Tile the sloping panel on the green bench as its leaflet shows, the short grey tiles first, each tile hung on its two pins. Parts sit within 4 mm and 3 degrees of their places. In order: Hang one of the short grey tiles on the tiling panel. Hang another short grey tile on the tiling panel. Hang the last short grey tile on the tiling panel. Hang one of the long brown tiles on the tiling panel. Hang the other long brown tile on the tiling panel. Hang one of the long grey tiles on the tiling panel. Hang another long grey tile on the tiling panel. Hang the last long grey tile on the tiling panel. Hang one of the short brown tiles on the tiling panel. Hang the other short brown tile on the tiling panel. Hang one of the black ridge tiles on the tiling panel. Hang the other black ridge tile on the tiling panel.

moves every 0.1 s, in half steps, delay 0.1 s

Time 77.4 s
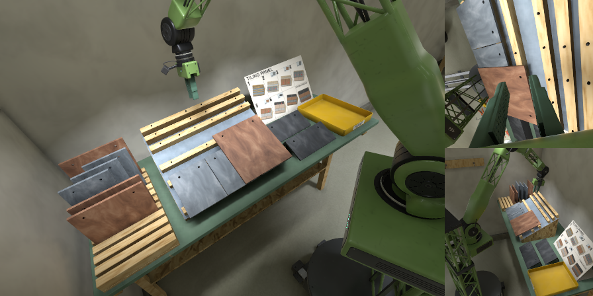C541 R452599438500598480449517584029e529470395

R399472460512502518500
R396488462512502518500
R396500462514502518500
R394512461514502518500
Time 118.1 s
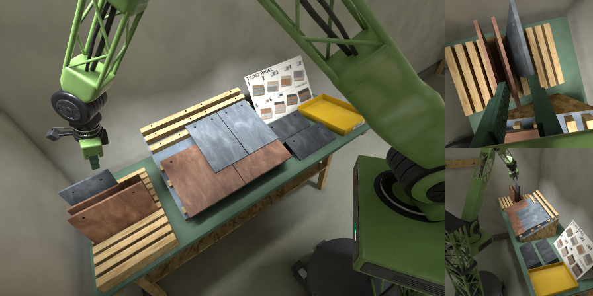C541 R380608368458591505454474585028e498481353

hold
hold
R492504500500500494500
R479510501497500487500
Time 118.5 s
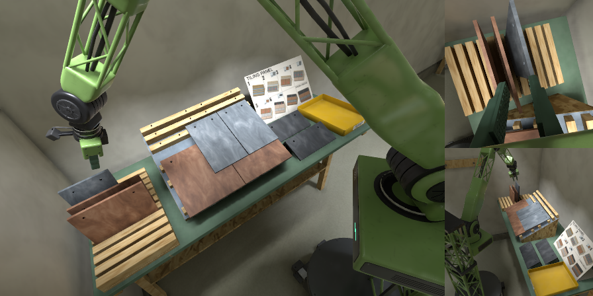C541 R379608368460592505453475585028e497482353

R461520500497502479500
R452522502496502470500
R444526499495500465500
R442528501495500465500
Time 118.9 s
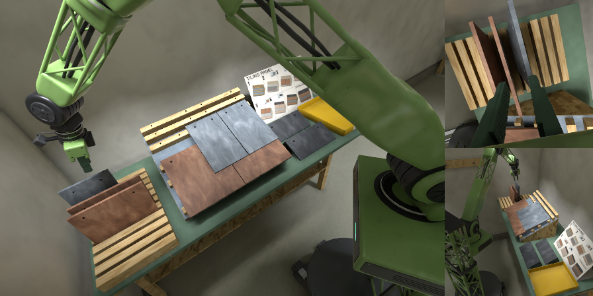C541 R369613368480598503450488586028e483496354

R449538499496500468500
R459552499497500472500
R475560501498500483500
R489560501
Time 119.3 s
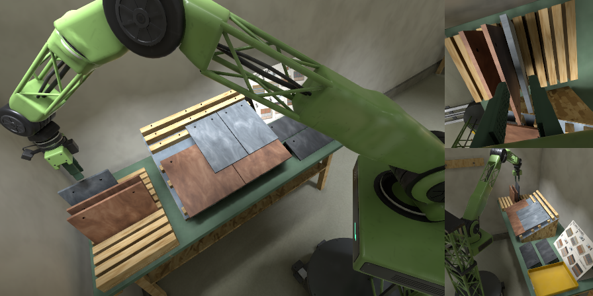C541 R361623368500600500449500586028e467516355

R500548500
R500540500
R500524500
hold
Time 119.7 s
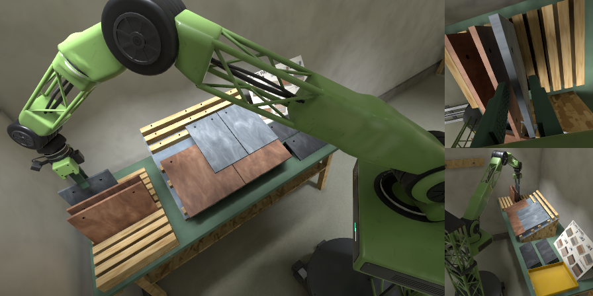C541 R360631368500600500448500586028e465519355

hold
R500500500500500500472
hold
hold
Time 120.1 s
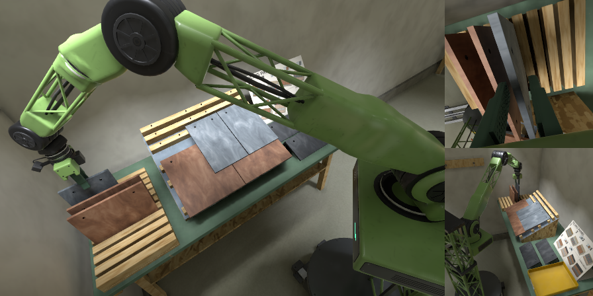C541 R360632368500600500448500586018e465520355

hold
hold
hold
hold
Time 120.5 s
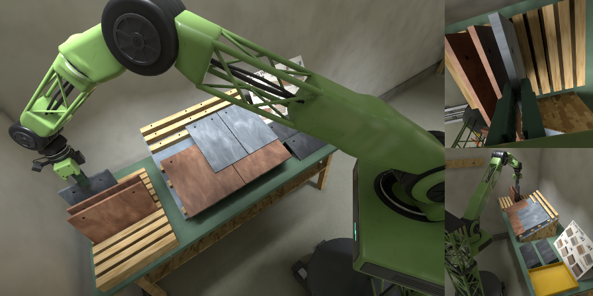C541 R360632368500600500448500586008e465520355

hold
R500482500
R503460503
R514428508
R525404515
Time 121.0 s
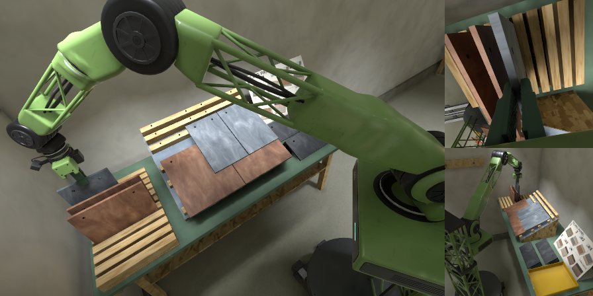C541 R361629368501600500449500586008e466518355

R537396523
R545400527
R550404530
R551406532
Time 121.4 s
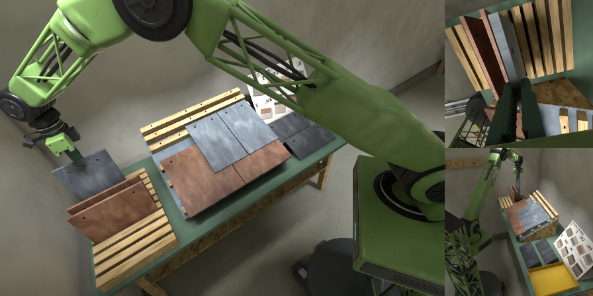C541 R368609373500600500449500586008e475505357

R559410536
R564416538
R570426542
R577436546
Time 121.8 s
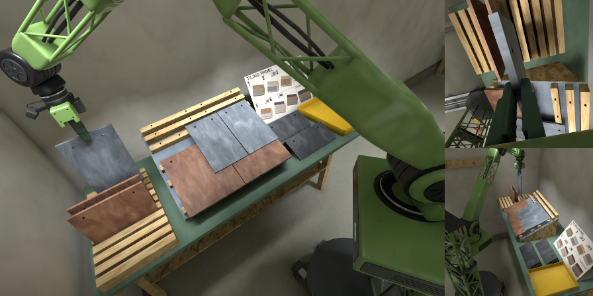C541 R383589381500600500448500586008e492487361

R583452551
R588466551
R593484548498500499500
R597496539497500497500
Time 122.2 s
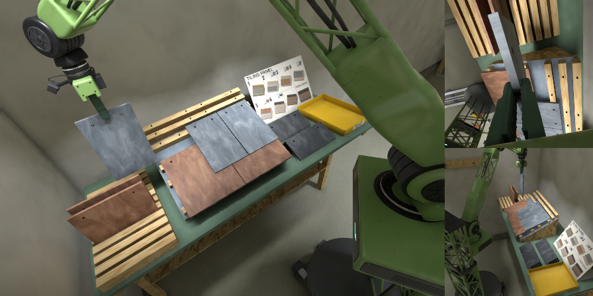C541 R399581391499600500448499586008e504478364

R603508524495500495500
R604520507495500495500
R602528490493500494500
R600530481491500494500
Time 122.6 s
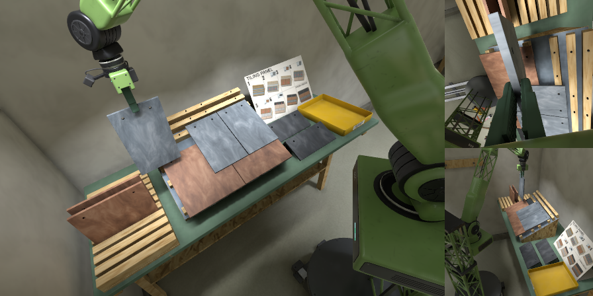C541 R420584396501600497448503586008e518469367

R592532473489500493500
R583528470491500494500
R563522475493500494500
R540512484495500495500
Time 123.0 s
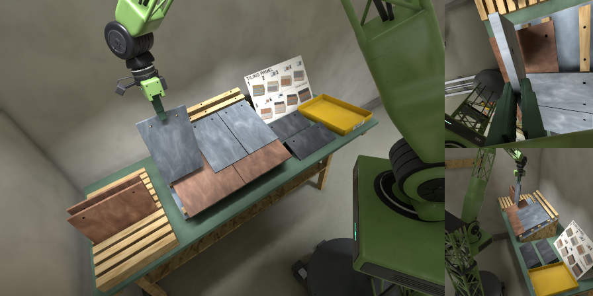C541 R442593391505599490449511585008e528462366

R519502493
R505498497
hold
hold
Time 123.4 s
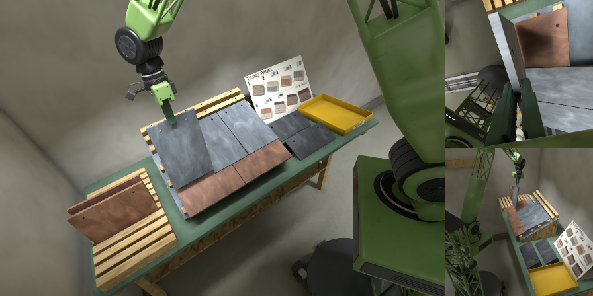C541 R446595389507599489449513585008e529462366

R497508505498500499500
R495520511
R491526518
R488522522497500497500
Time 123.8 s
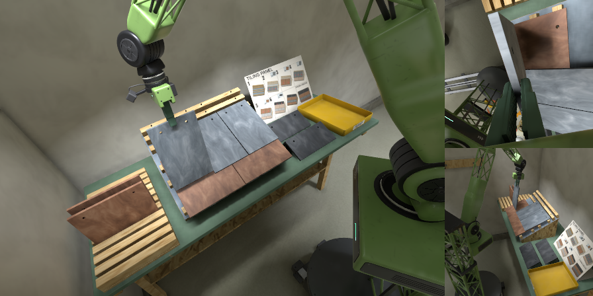C541 R445598390507599488449514585008e527463367

R479516534495500497500
R471512548493500496500
R462516562495500497500
R458524570498500499500
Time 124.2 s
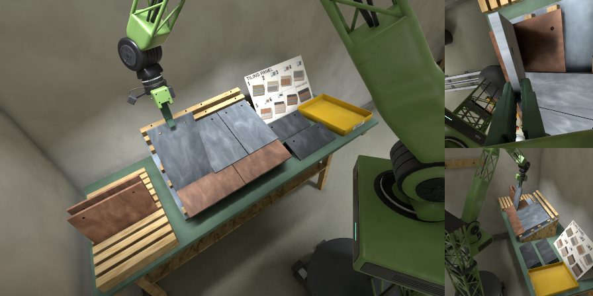C541 R441602397510598483449520584009e519469374

R458532570498500499500
R459538568498500499500
R460546566496500499500
R462552562497500497500
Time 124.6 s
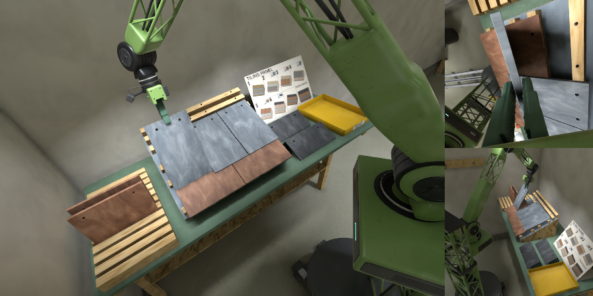C541 R433608411514596476450528582012e509480386

R466556557498500499500
R467558553498500499500
R471556546498500499500
R475554541498500499500
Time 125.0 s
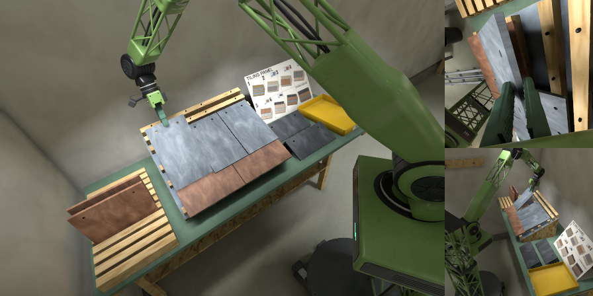C541 R425621425519593469452536580015e496498400

R483546531500500500500
R487538524502500501500
R489532518502500501500
R490526516502500501500
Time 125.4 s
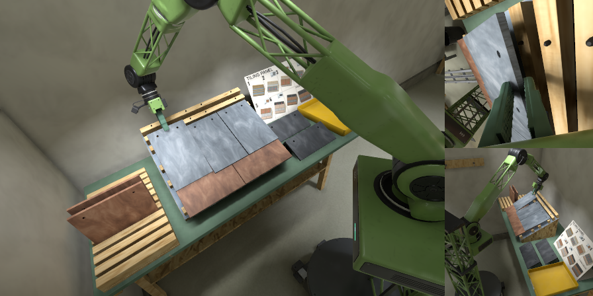C541 R421629430521592466453540578017e491506405

R494520509505500503500
hold
hold
hold
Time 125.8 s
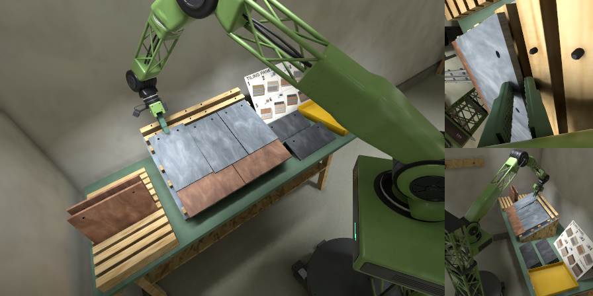C541 R420634432521591466453540578017e489509407

hold
R497500503
hold
R499500502503500503510
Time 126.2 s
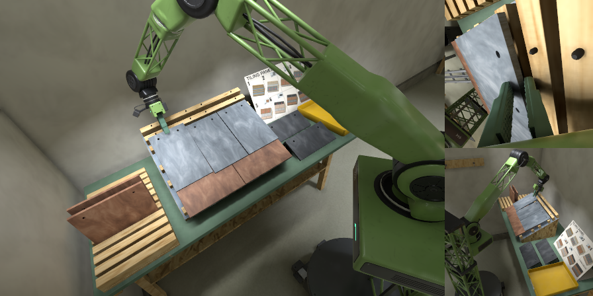C541 R420634432521591466453540578017e489509407

R499500502503500503505
hold
hold
hold
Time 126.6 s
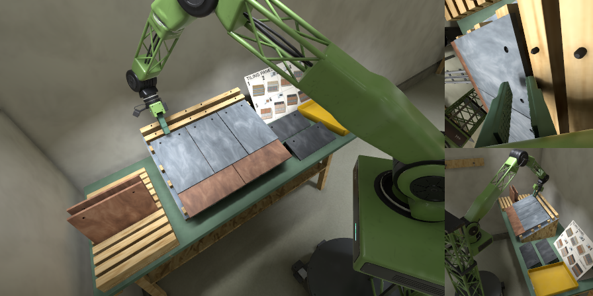C541 R420634431520592466452539579021e489509406

hold
R494484509500500500507
R489468510501500502500
R482460483508502510500
R478462444512502518500
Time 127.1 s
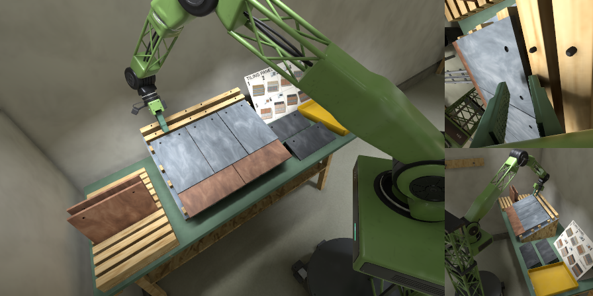C541 R419630433519592467452538579028e491505405

R478474413517502523500
R478488405518502526500
R480492399518502526500
R478492397516502527500
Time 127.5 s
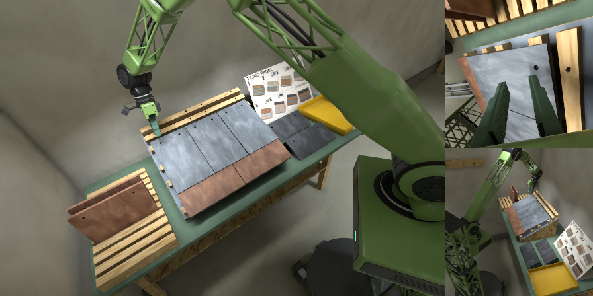C541 R414625417504597477449522583028e495494392

R478492397516504527500
R480490399517504527500
R480490397518502526500
R480490399516502525500
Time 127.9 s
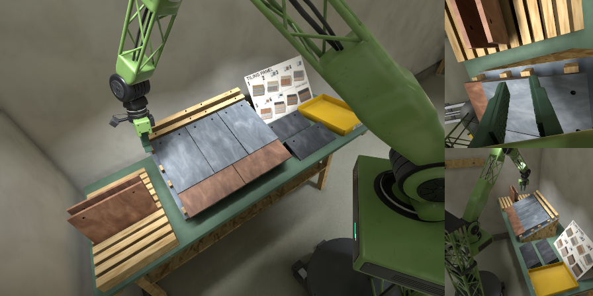C541 R410624394484598490448501586028e500483374

R478490403516502525500
R482490412515502523500
R487492432510502517500
R489496456507502512500
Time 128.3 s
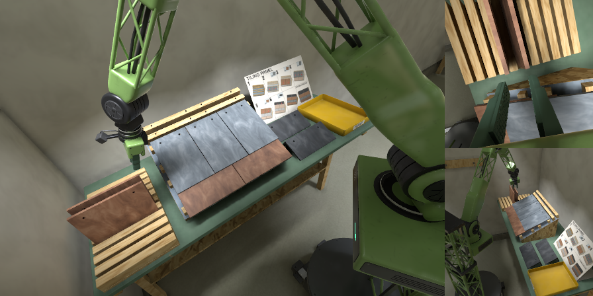C541 R405621373467594502451481585028e504477358

R494498478
hold
hold
hold
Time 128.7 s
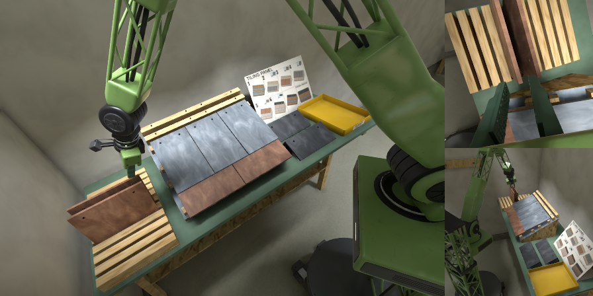C541 R404621367462592505453476585028e504476353

R486504498499500496500
R466510497499500487500
R441520495498500477500
R423524492496500470500
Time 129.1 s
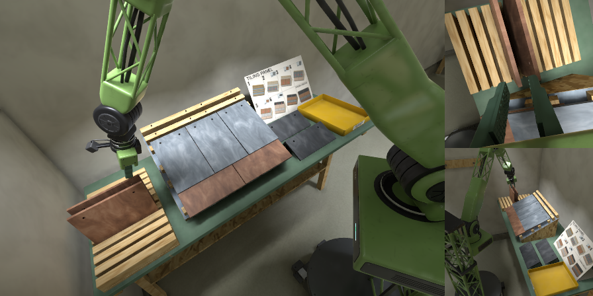C541 R399622367468595505452479585028e497481353

R411526493494500467500
R411528493494500467500
R425538492497500472500
R443550495497500479500
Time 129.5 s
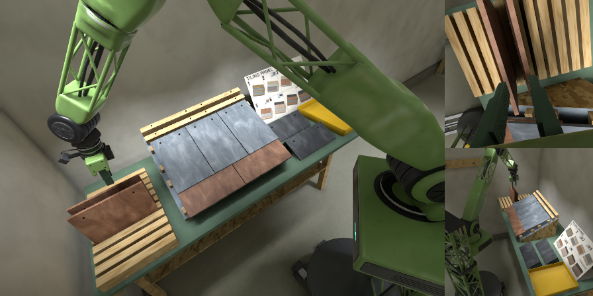C541 R383627365489599501449493586028e482496353

R468556497499500487500
R485558500499500496500
R496548499
R498538499
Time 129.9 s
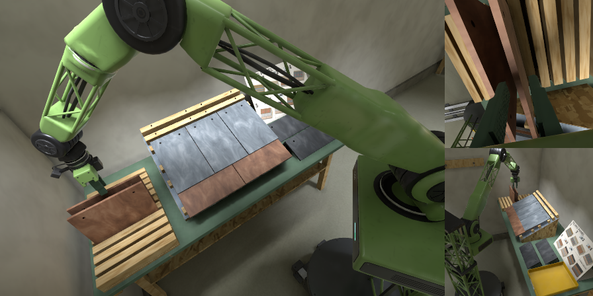C541 R375639364500600500448500586028e470511354

R502522501
R502508501
hold
R500500500500500500472
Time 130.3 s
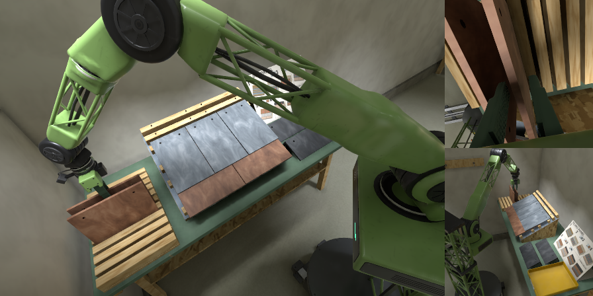C541 R374644364500600500448500586028e468514354

hold
hold
hold
hold
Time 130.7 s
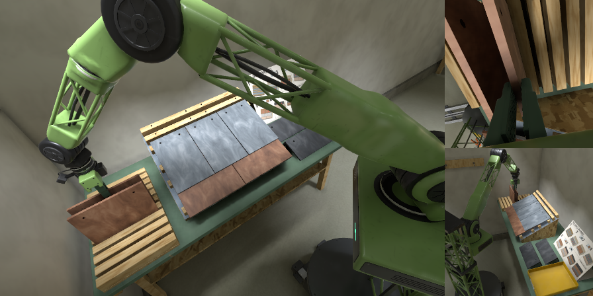C541 R375644364500600500448500586009e468514354

hold
hold
hold
R500480500
R502458501
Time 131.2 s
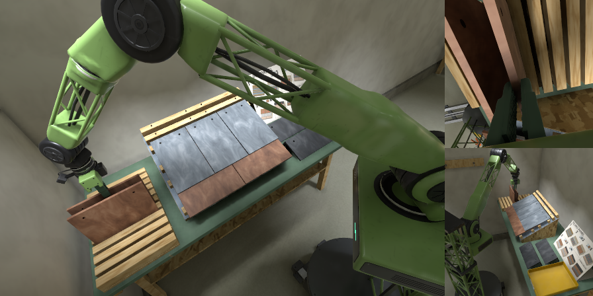C541 R375644364500600500448500586008e468514354

R509424505
R516394509
R521382514
R526384517
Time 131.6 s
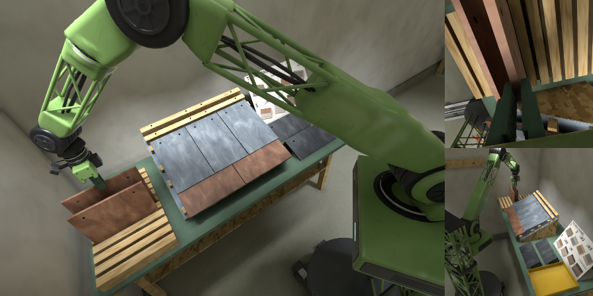C541 R376631365501600500448500586008e474507354

R526388517
R530388518
R543398526
R559414536
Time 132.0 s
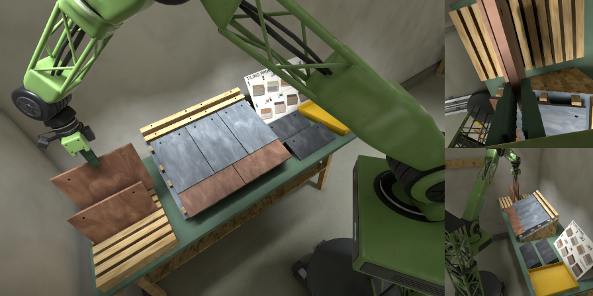C541 R384605370501600500448500586008e488490356

R577444546
R589472553
R595488557
R596490559
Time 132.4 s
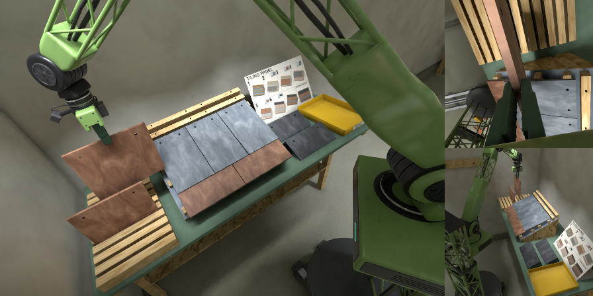C541 R398597378499600500448500586008e500481359

R595490557
R595490557499500498500
R595490557499498498500
R595490557499498498500
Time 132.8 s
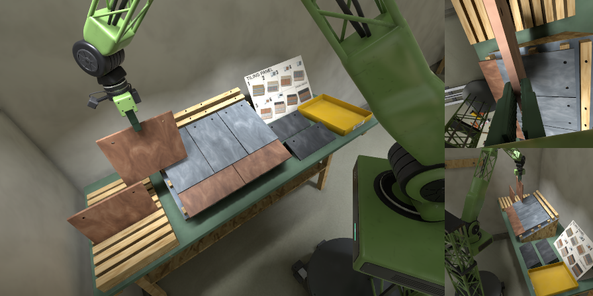C541 R421596393500600499448501585008e516469367

R595488555497498497500
R597488555497496497500
R595488557497496497500
R595486555495496497500
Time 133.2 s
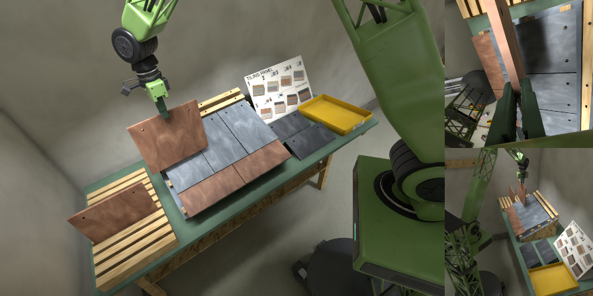C541 R440596403501600498446503584008e526464371

R595486555495496497500
R597488555495496497500
R595486555495494495500
R593488556493494494500
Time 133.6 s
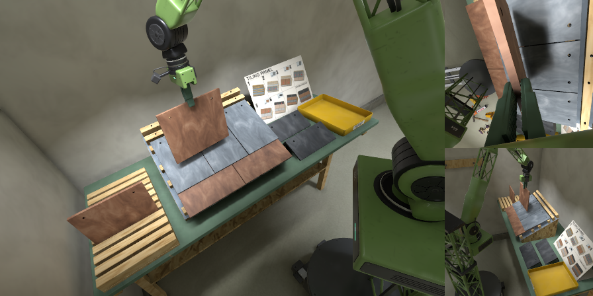C541 R463594417504600493443508582008e541459378

R589488553495496497500
R582488549494496498500
R565488536497496497500
R541492524497498497500
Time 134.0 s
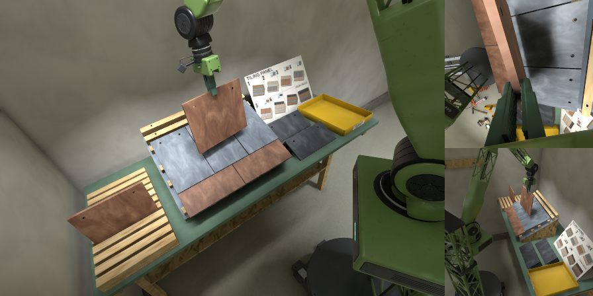C541 R480593427507599490440512579008e548456382

R518492511
hold
R499492502
hold
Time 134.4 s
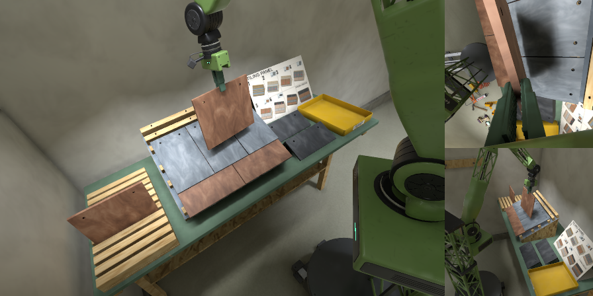C541 R486593430508599489440513579008e551456383

hold
hold
B500500495
B500500481
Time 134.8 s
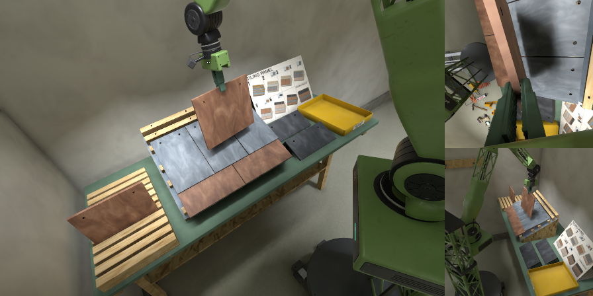C541 R486593430508599489440513579008e551456383

B500500466
B500500459
B500500466
B500500482
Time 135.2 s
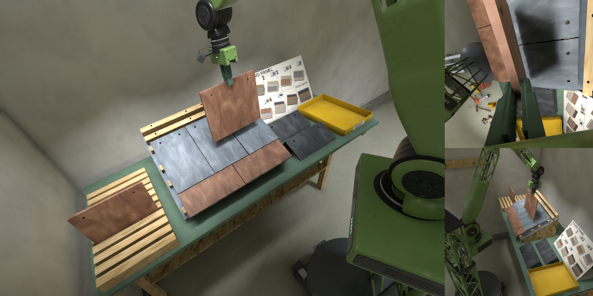C541 R495593442507599489447513583008e556456389

hold
hold
hold
hold
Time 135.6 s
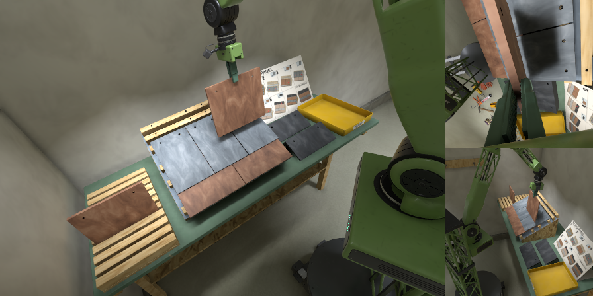C541 R498593446507599488449513585008e558456391

R498508499
R496524501
R492534506499498498500
R492532512497498497500
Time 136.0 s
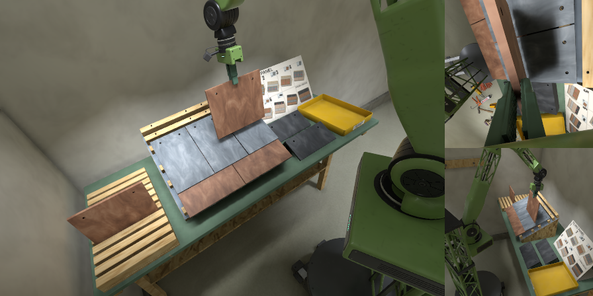C541 R497597446507599489449513585008e554458394

R485522525494500498500
R480510536494500498500
R472508550493500494500
R461518562493500496500
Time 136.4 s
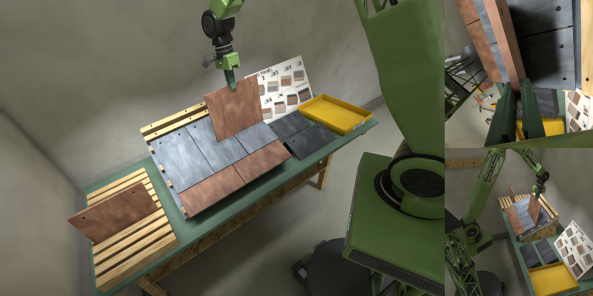C541 R495602450509598484449518584008e550462400

R457528567495500497500
R460534564497500497500
R463542560497500497500
R466552557495500497500
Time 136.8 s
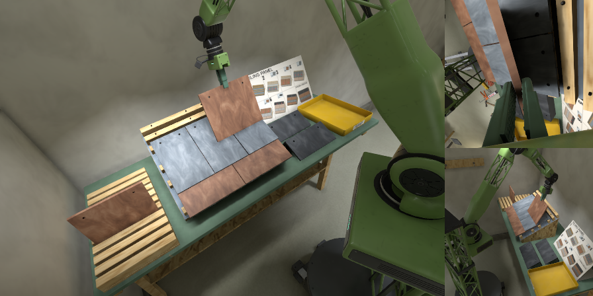C541 R486608465515596475450530582012e537476418

R469558552495500497500
R471554546497500497500
R478546536498500499500
R484540527500500500500
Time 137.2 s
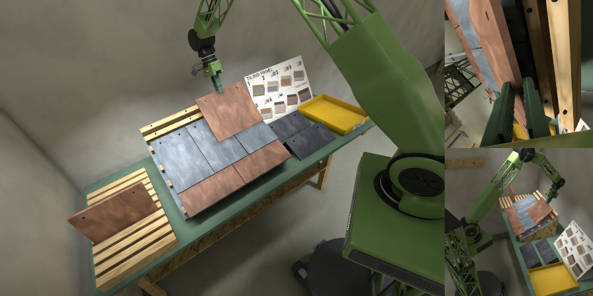C541 R480619475520592468452538579015e528490430

R488532520500502500500
R491524516500502500500
R494514509
hold
